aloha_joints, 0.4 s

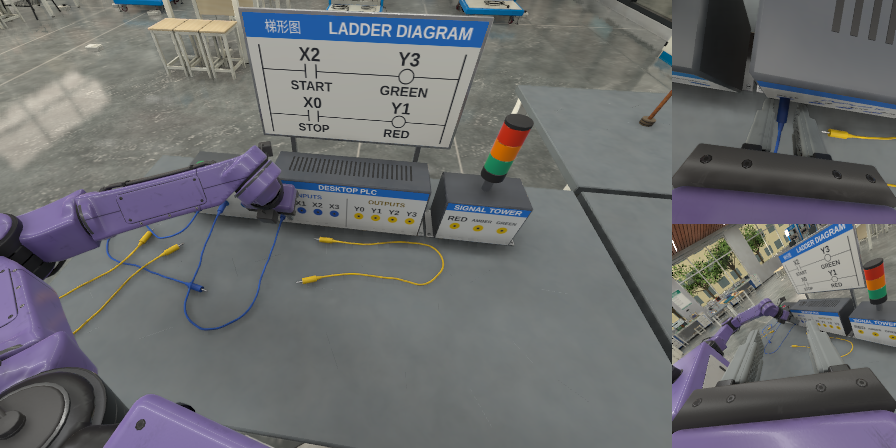R joints 144 117 75 132 130 72 -38, 343 -266 1165, 41 91 -8, 85 -41 -33, 54. L joints 79 71 101 122 34 95 34, 524 294 867, 46 9 -88, 19 -98 0, 26. Torso joints 638. Base. Head 20 48. Camera 124 26 1352, 63 22 -75, 33 -94 0
[1.381, 1.245, 1.768, 2.122, 0.595, 1.654, 0.600, 0.28, 2.521, 2.048, 1.303, 2.307, 2.274, 1.260, -0.666, 0.57, 0.638, 0.000, 0.000, 0.000, 0.341, 0.845]

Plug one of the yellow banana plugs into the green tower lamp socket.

[1.432, 1.310, 1.793, 2.187, 0.639, 1.708, 0.558, 0.28, 2.499, 1.803, 1.130, 2.329, 2.293, 1.130, -0.760, 0.46, 0.638, 0.000, 0.000, 0.000, 0.340, 0.844]
